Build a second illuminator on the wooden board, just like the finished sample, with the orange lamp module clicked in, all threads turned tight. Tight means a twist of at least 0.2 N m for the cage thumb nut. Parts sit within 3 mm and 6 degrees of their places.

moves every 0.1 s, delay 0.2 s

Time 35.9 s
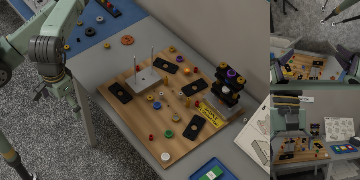C553 R441712401500600500425500567120e443679487

hold
B504497495
B515489484
B528479471
B537472462
B537472462
B530478469
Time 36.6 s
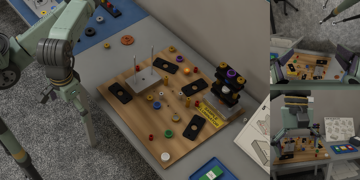C553 R450712397500600500429500571120e453679484

B517488483
hold
hold
hold
hold
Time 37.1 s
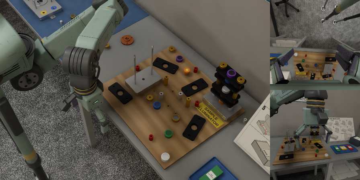C553 R463712391500600500435500576120e476679476

hold
hold
R506500507500500500460
R514501515500500500460
R525502526500499500460e488506527
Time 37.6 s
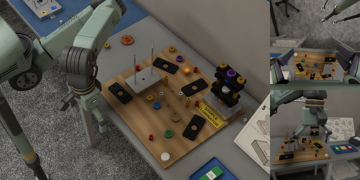C553 R462712391500600500435500576120e475679476

R534503534500499500460e481504535
R540504541500499500460e475502539
R540505542500499500460e475503535
R540507541501499499460e478504529
R540508541501499499461e477501526
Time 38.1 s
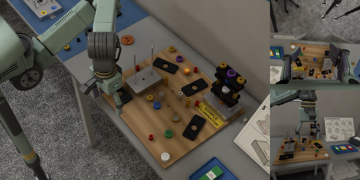C553 R478714407499600500434500575083e468682490

R540509541e480503522
R539510541500499500500e481500518
R540511541e483499515
R540512540500498499500e488502511
R540513540
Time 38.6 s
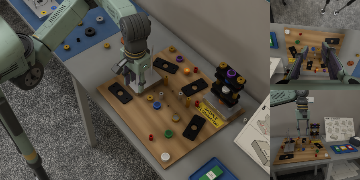C553 R496718426499600500433500574042e457684503

R539515540501499499500
R539516540501499499500
R539518539501498499500e498500502
R539519539e499498500
R538520538e503504499
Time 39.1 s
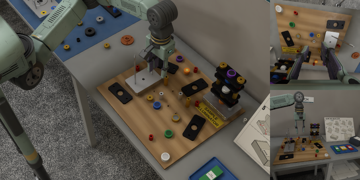C553 R518726449499600500431500572039e454689507

R537523537500499499500
R537526536
R535529534501499499500
R533534532501499499500
R528540527
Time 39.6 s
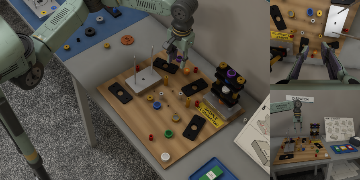C553 R537737469500600500429500571039e456692507

R523543522500499499500
R516537513
R508526505
R502514500
R501505499
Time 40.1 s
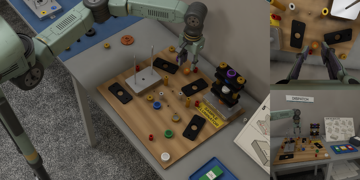C553 R548756480500600499428500570039e462703505

hold
hold
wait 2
R499505500
R499511500
R499515501
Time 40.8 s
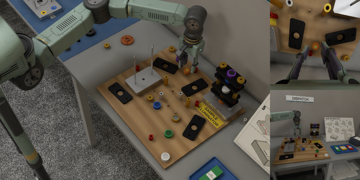C553 R549759480500600500428500570039e462704505

R500513501500500501461
R500509501
hold
R500501500
hold
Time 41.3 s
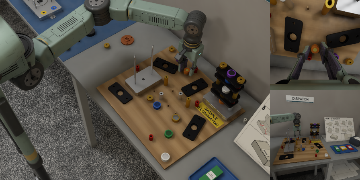C553 R548764481499600500428500570030e462707506

hold
hold
hold
R500490500
R500478500
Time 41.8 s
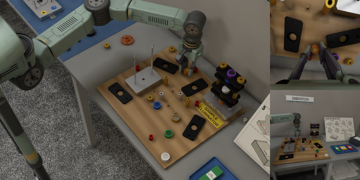C553 R548765481500600500428500570024e462707506

R500461499500499499500
R498449499500498500500
R494443498500495500500
R487442497500493501500
R479446495500491500500
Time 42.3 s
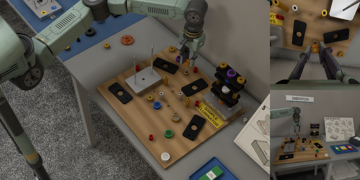C553 R548748480500600500427500568024e462700505

R472450493500490500500
R464455491500488501500
R458460489500487501500
R452467488499487501500
R448473487499488501500
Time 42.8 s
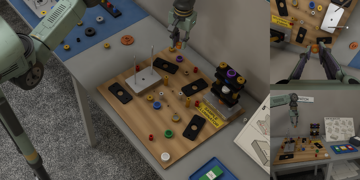C553 R537724477501600500417500556024e454686506

R446484486499490501500
R448495487499492501500
R458504490499494501500
R472509493499496501500
R488508496
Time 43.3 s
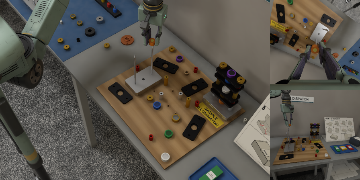C553 R509712470501600500408501538024e436678514

hold
R500500500500500501500
R500500500
R500502500
R500509500
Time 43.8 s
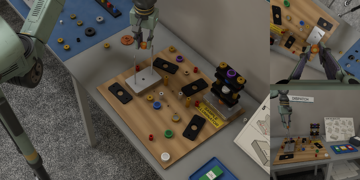C553 R504714469500600500407500536024e431679516

R500518501
R500529501
R500535501
R500539500
R500538500
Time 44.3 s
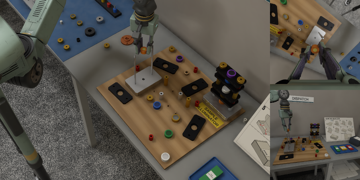C553 R504723469500600500407500536024e431682518

R499539500
R499539501
R499539501
R500538500
R500532500
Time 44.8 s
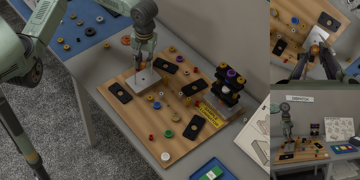C553 R504743469500600500407500536024e431691521

R500523500
R500512500
R500505500
hold
hold
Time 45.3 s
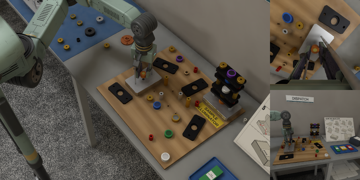C553 R504756469500600500407500536024e431698523

R500503500
R500507500
R500510500
R501510500
R500511500
R500512500
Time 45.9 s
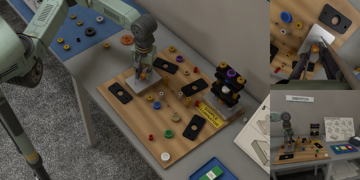C553 R504758469500600500407500536024e431699523

R500515500
R500516500
R500513500
hold
hold
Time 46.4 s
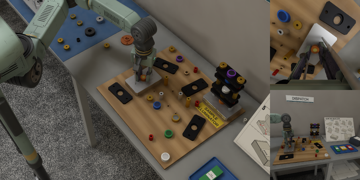C553 R504761469500600500407500536024e431700523

R500509500
R500505500
R500501500
R500498500
R500497500
hold
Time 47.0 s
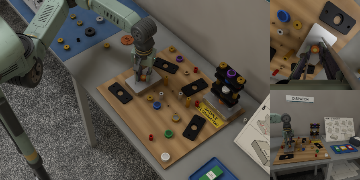C553 R504761469500600500407500536024e431700523

hold
R500498500500500500513
R500499500
hold
R500502500
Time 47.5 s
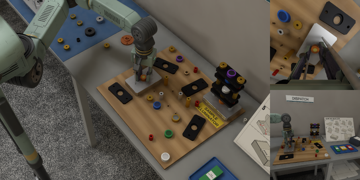C553 R504761469500600500407500536028e431700523

hold
hold
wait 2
R500492500
R500482500
R500473500
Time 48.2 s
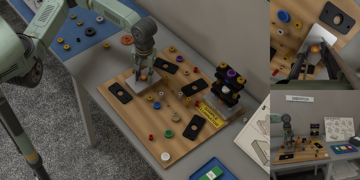C553 R504761469500600500407500536037e431700523

R499469500
R500467500
R500467500
R500467500
R500467500
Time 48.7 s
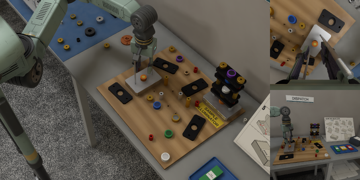C553 R504746469500600500407500536037e431694522

R500467500
R500466500
R500466500
R500467500
R500468500
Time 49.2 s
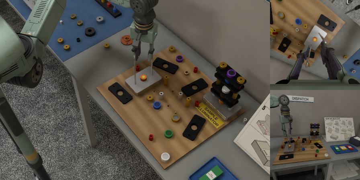C553 R503729469500600500407500536037e430686520

R501469500
R502477498
R505489495
R511508488498500501500
R518524482496499502492
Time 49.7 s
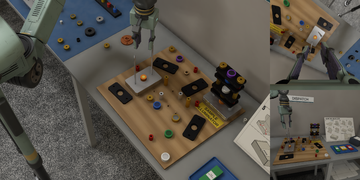C553 R504714469500600500407500536037e431679516

R522538478493497502500
R523544478491497503500
R522548479490496503500
R520549480490496503500
R517550482491497502500
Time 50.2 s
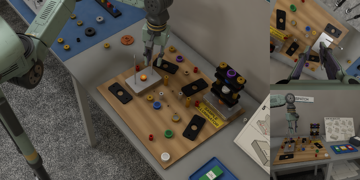C553 R514730459496599489406499533029e441686515

R514549485492498501500
R510539490495498501500
R506527494497498500500
R502513498
hold
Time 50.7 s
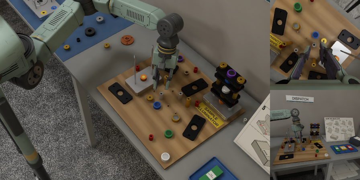C553 R521753452492597476404499529029e450702515

R500500501500500500500
hold
hold
R500507500
R500514499
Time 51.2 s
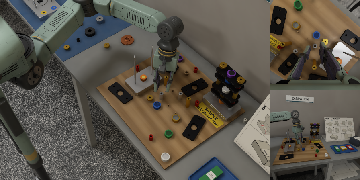C553 R521755451493597475404500528029e450704515

R500518499
R501516500500500500471
R500511501
R500505500
hold
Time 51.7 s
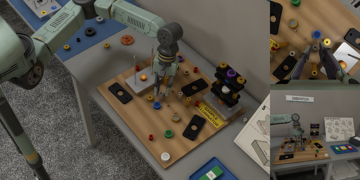C553 R521762451493597475404500528024e450707515

hold
R500492500
R500482500
R500466501
R499454503
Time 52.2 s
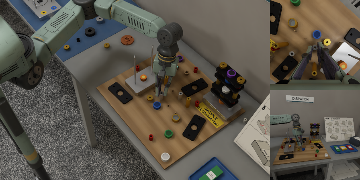C553 R521760451493597475404500528015e450707515

R498448507500499500500
R497448511
R495447516
R493449519500499500500
R492453524500498500500
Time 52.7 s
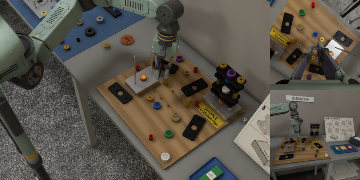C553 R520736455493597475404500527015e448697514

R490457530
R489465535500499501500
R488474537e482488505
R490485532
R492495523
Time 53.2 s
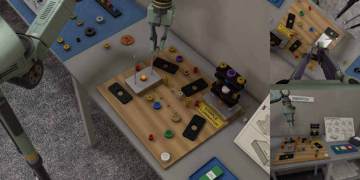C553 R516714469494597475403500525015e441687515

R496502512
hold
hold
hold
R500502499500499499500
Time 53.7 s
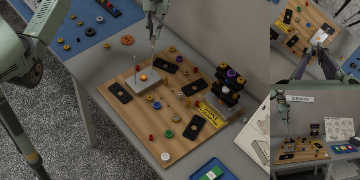C553 R513712478494597475403500525015e436686517

R499504499499499499500
R499507500
R500509500
R500514500
R500520500
R500532500
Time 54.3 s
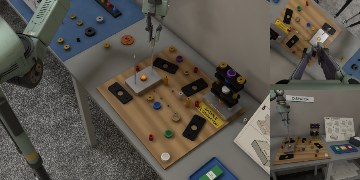C553 R512714477495597474403501524015e435687518

R500544500
R500550500
R500553500
R500551500
R500549500
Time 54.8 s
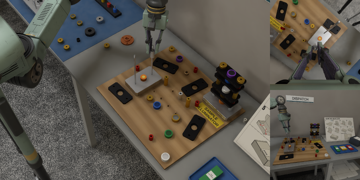C553 R512733477494597474403501524014e433697522

R500539501
R500529501
R500515500
R500507500500500500513
hold
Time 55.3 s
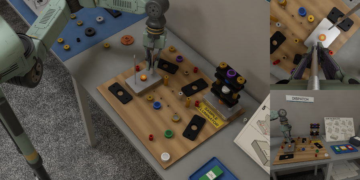C553 R512755477494596474403501524014e432708524

hold
hold
hold
hold
R500491500
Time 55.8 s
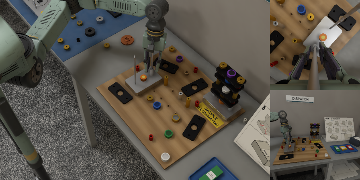C553 R512757477494596474403501524027e432709524

R500481500
R500467500
R500457500
R500450500
R500450500
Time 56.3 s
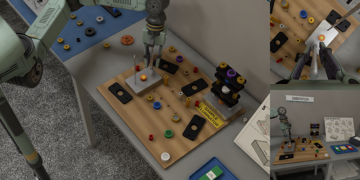C553 R512747477495596474403501524027e432706524

R501451500
R501451500e504471491
R500456499
R500462499
R505475495
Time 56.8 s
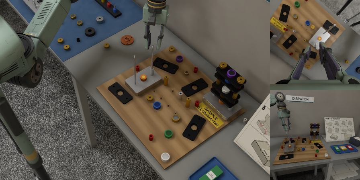C553 R513724478495596474403501524027e434692520

R511488490500500500503
R522502480501500500503
R531511471
R536520465
R535526466
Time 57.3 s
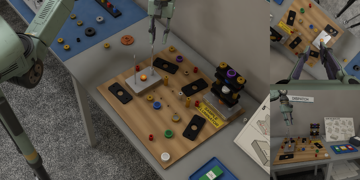C553 R519714472494597475403501524030e440686516

R532532470
R529538473500500500500
R525545476
R519548482
R512551489
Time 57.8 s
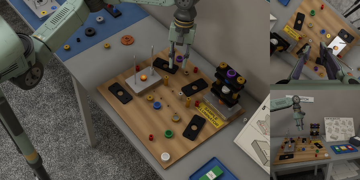C553 R535729456493597475403500524030e457691506

R507551494
R503540498
R500528499
R500512500
hold
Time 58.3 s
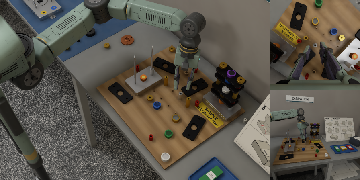C553 R540753451494597475403500524030e463703504

R500500501
hold
R500501500
R500507499
R500514500
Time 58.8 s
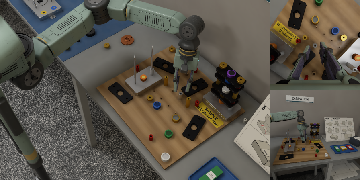C553 R540755451494597475403500524030e462705505

R500518500
R500517500500500500470
R499512500
hold
R500501500
